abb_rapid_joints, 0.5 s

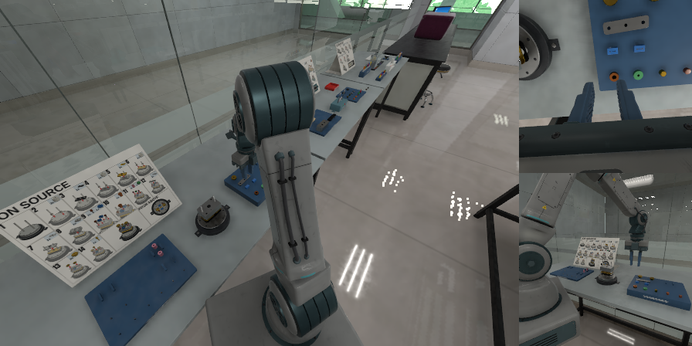R joints -6 21 -12 110 5 50 -39, 515 -34 156, 0 0 -100, 50 -87 0, 28. Torso joints 534. Base. Camera -1 120 698, 65 -26 -71, -37 -93 0
MoveAbsJ [-5.7,20.5,-12.1,110.4,5.4,49.7,-38.9], vmax, fine, tool0;
g_MoveTo 27.9;
Set_torso [534.0];
Set_base [0.0,0.0,0.0];

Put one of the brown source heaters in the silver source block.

MoveAbsJ [7.8,30.2,-12.5,99.4,8.0,50.8,-53.4], vmax, fine, tool0;
Set_base [0.1,0.0,0.0];
